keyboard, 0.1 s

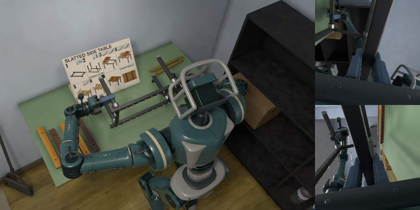R 122 1302 1039, -86 0 -52, -9 98 16, 19. L -144 1118 840, 86 0 51, 9 -98 -15, 19. Base. Camera 1416, 6 81 59, 100 -7 0

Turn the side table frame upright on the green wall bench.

R> d6 r2 s10 k6 e1 l3 x19 L> a5 r2 w9 k6 l4 x19
